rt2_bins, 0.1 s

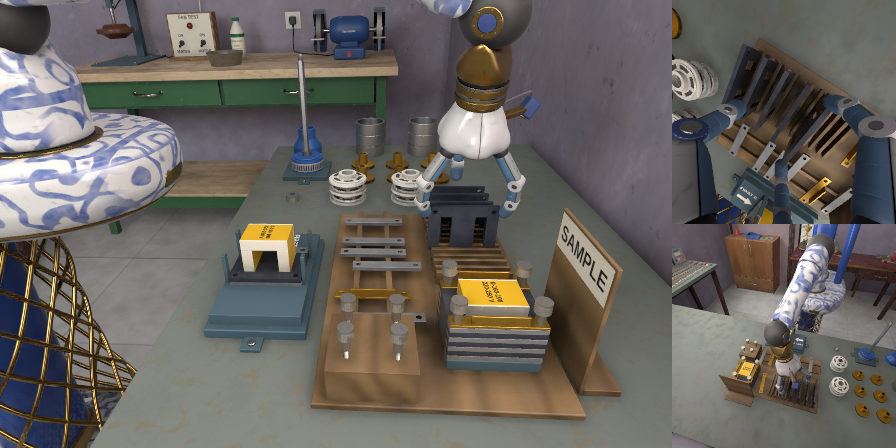R 665 9 90, 0 27 -96, 0 -96 -27, 101, tips 0 -56 148, 54 26 147, -53 26 147. Base. Camera 541 -579 355, -9 88 -47, 100 8 -3

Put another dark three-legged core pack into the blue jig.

0 115 128 133 123 129 127 101 128 128 128 128 128 128 128 128 128 128 128 128
